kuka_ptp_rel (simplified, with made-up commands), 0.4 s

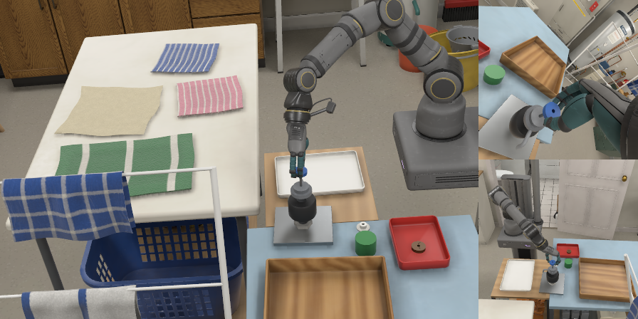R joints 12 34 54 87 -2 43 -46, 462 309 191, 0 0 -100, 22 97 0, 27, tips 13 17 105, 17 57 105, 3 56 105. Torso joints 576. Base. Camera 467 1647 1221, 8 -80 -59, -99 -3 -10

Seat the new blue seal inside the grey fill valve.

PTP_REL {A1 -0.23, A2 0.35, A3 -0.23, A4 0.39, A5 -0.18, A6 -0.70, A7 -0.04}
GRIP(11.5)
SET_thumb({thumb_x 0.0, thumb_y -0.2, thumb_z 0.1})
SET_index({index_x 0.1, index_y 1.0, index_z 0.0})
SET_middle({middle_x -0.9, middle_y 1.8, middle_z 0.0})
